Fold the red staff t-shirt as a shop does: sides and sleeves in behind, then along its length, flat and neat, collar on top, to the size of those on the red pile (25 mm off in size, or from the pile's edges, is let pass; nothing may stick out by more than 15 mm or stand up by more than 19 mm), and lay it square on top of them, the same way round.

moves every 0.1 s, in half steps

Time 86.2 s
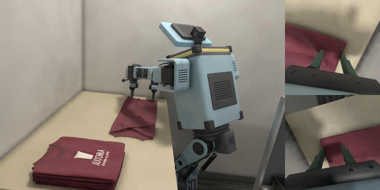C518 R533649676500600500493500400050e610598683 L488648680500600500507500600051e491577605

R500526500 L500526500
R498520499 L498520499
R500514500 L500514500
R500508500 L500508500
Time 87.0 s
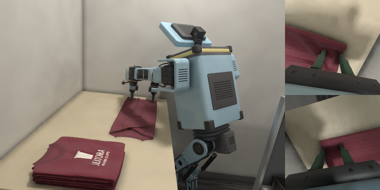C518 R533653676500600500493500400040e610600682 L488653680499600500507500600041e493579605

hold
hold
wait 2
R500504500500500500490 L500504500500500500490
hold
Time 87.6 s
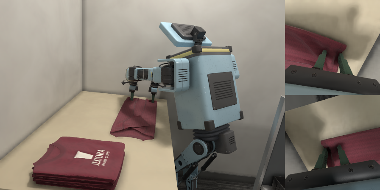C518 R533653676500600500493500400030e610600682 L488653680499600500507500600031e492579605

hold
hold
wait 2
R502504501500500500490 L499502502498500499490
L499502502498500499490
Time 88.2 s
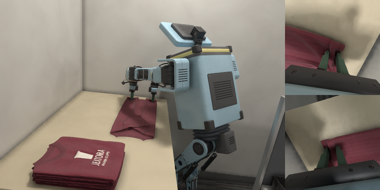C518 R533653676499600500493500400021e610600682 L488653680500600500507500600021e493579605

R502504501500500500496 L500504500500500500497
hold
hold
hold
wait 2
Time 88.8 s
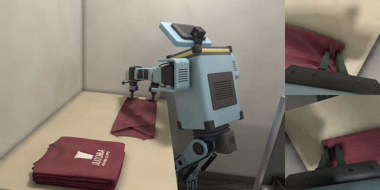C518 R533653676499600500493500400018e610600682 L488653680500600500507500600019e493579605

R502504501501500498491 L500504500500500500490
R502504501501500498491 L500504500500500500490
R499502502500500500495 L500504500500500500491
R501504503498500499495 L500504500500500500495
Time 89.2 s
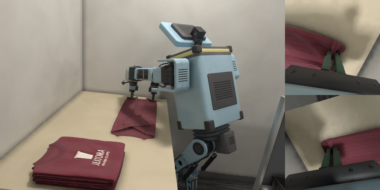C518 R533653676500600500493500400006e610600682 L488653680499600500507500600010e493579605

R501504503 L500502500500500500495
hold
hold
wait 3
R500494500 L500496500
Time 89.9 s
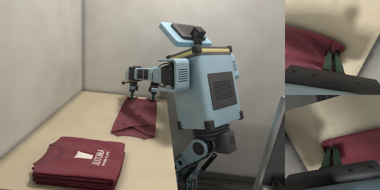C518 R533653676500600500494500400006e610600682 L488653680499600500507500600007e492579605

R500482500 L499486497
R499468497 L500474493
R500458493 L498464489
R500450486500502500500 L500458486
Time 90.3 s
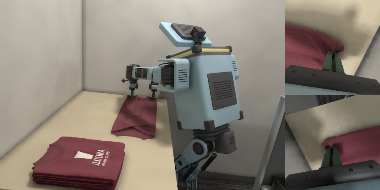C518 R533646674500600500493500400006e609598683 L488647678499600500507500600007e489576603

R501448481500504500500 L499454484498502499500
R498448474500506500500 L500452483498504499500
R497450469500508500500e486466510 L500454483500506500500
R495450465500508500500e487448515 L499454480500506500500
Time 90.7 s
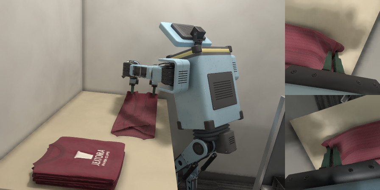C518 R533635669500600501489500401006e607593685 L488637674499600500511500599007e483571599

R497456462500506500500e485452511 L499456477500506500500
R497460459500506500500e484462506 L499458477500506500500
R498464457498508499500e482462505 L498462474498506499500
R496462453498508499500e481452504 L499462470498506499500
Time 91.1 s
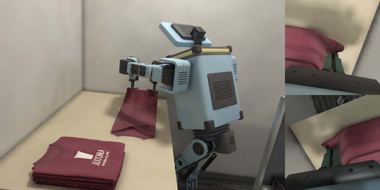C518 R532626660500600500484500401006e604583687 L487628669500600500515500599007e477566594

R495466451500508500500e478458500 L499464466500508500500
R496468449500508500500e477474494 L499464463500508500500
R496472449497508501500e477476491 L498470460498508499500
R495474448499508502500e475466490 L498470460498508499500
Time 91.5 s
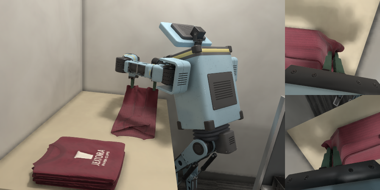C518 R531619649500600500478500402006e599576686 L487620661499600500521500598007e472562587

R493480447500510500500e473472486 L497476459500508500500
R494486445498510499500 L496482456500510500500
R493488447498510499500 L496482456500512500500
R493490449500510500500 L498486457498512499500
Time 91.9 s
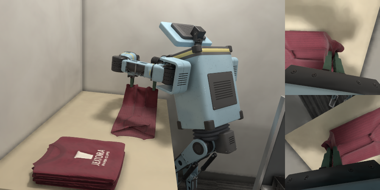C518 R530616639500600500472500404006e593572682 L486617653499600500528500596007e467559578

R493492454500510500500e472484484 L497490462498510499500
R494494462500508500500e479476488 L497494469500508500500
R496496473e485478490 L499496477500506500500
R497498486e492488494
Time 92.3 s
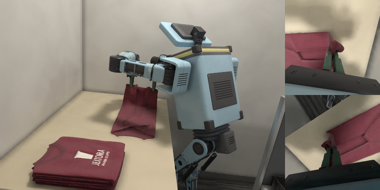C518 R529615631500600500467500406006e588568679 L486615646499600500533500594007e464558572

R498502496500502500500 L499502497498502499500
L500502500
hold
hold
hold
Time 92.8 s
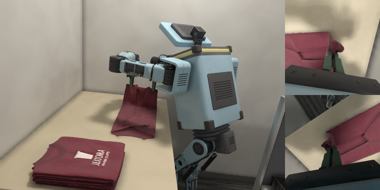C518 R528615630500600500466500406006e587568679 L486615645500600500534500594007e464559572

hold
hold
R500498500
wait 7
B499501503
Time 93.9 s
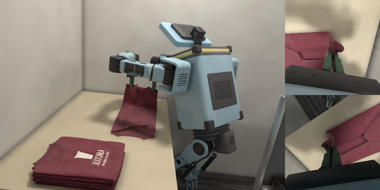C518 R528615630500600500466500406006e587568679 L486615645500600500534500594007e464559572

B496502512
B491503526
R499500497 B485505540
B480506553
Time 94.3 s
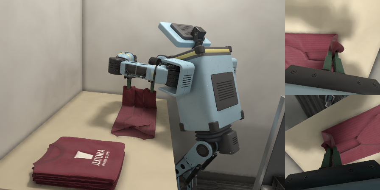C518 R525615622500600500473500404006e581568674 L482615634500600499527500596007e465559559

B477507562
B475508569
B473509574
B473508575
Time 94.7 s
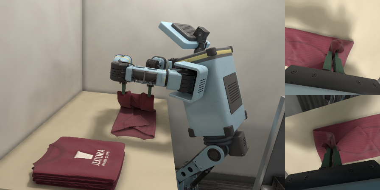C518 R519615591500600500495500400006e564568658 L474615593500600500505500600007e473559522

B473508573
B475508567
B478507560
B483505549
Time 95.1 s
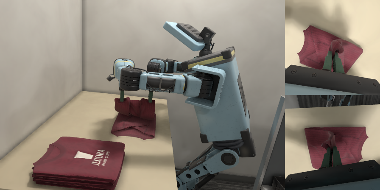C518 R520615565500600501514501401006e550568638 L476615559500600500486500599007e489559486

B487504537
B492503523
hold
hold
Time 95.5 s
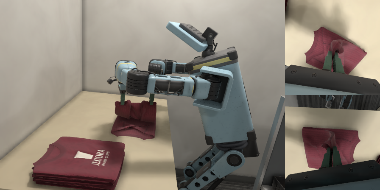C518 R521615558500600500520501402006e546568630 L477615549500600500480500598007e497559474

hold
hold
L501498498500498500500
hold
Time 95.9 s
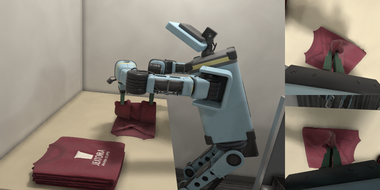C518 R521615558500600500520500402006e546568631 L477615549500600500480500598007e497559475

hold
hold
hold
Re501512498
Re501528496
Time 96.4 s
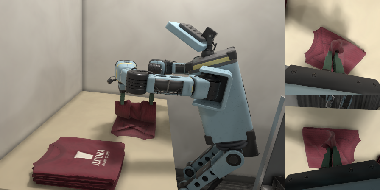C518 R521615558500600500520500402006e546569631 L477615549500600500480500598007e497559475

Re502536494
R499502497 L499502497
R501504488500502500500 L500504493500502500500
R502510480500506500500 L500512486500506500500
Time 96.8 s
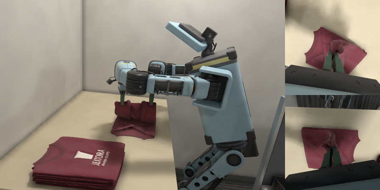C518 R521616557500600500519500402006e546573629 L477616548500600500481500598007e497559474

R500514468500508500500e491490477 L498518479500508500500
R500518461500508500500 L495522475500510500500
R499522458500510500500 L496528471500512500500
R501526457500510500500 L496530471500512500500
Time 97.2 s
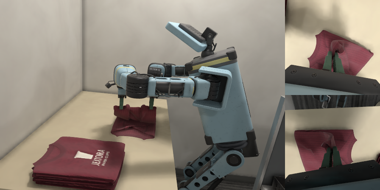C518 R521620549500600500512500401006e544573623 L476621542500600500489500599007e498561469

R499528458499512502500 L496532473500512500500
R499530458499512502500 L497534476500512500500
R497532462500510500500 L499536477500510500500
R498536464500508500500 L498538479500508500500
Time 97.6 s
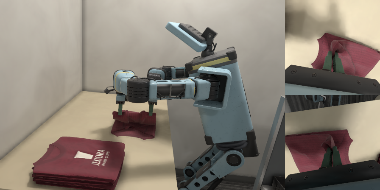C518 R521626540500600501504501400006e543576614 L476628537500600500497500600007e499565465

R499538466499508502500 L496538481499508502500
R498540467499508502500 L498538482499508502500
R497542469500508500500 L499540484500508500500
R498544472500508500500 L499540484500506500500
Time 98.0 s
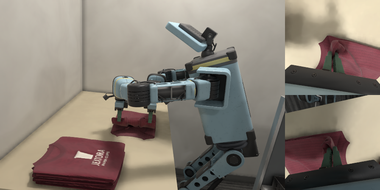C518 R521635533500600501498501400006e544581607 L475637534500600500503500600007e500569462

R498544474500506500500 L499542487500504500500
R499544477498506499500 L499540487500504500500
R498542482 L500536490500504500500e502508497
R500538486499504502500e510530482 L498532492500504500500
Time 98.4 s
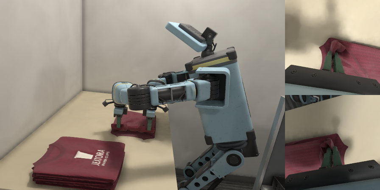C518 R520645528500600500494500400006e545585602 L475645531500600500506500600007e501572461

R500528490 L498524496
R500518493500502500500 L499518497500502500500
R499508497
hold
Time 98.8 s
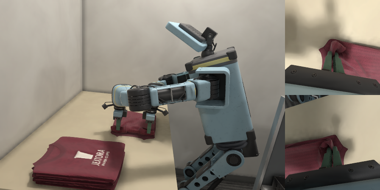C518 R520648527500600500493500400006e546589600 L475648531500600500508500600007e501573461

hold
hold
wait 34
R500500493494500501528 L501500491494500501527
R499500484490500500500 L500500483490500500500
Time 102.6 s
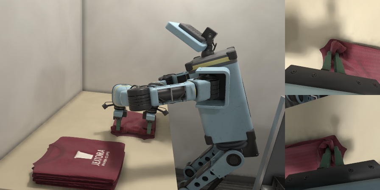C518 R520648526500600498493498400019e546589600 L475648529500600498508502600017e501573461

R498500482487500501500 L498500482487498501500
R499500484490498500500 L498500482489498502500
R498500492494498501500
R499500497497500501500 L501498496497500501500
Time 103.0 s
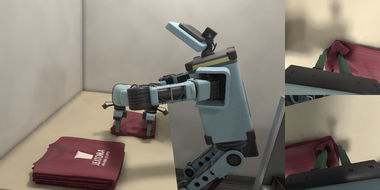C518 R520648524499600492494492401034e547590601 L475648527499600492507508599034e501572461

hold
hold
R499500497497500501516 L498500499498500499516
L498500496496500499500
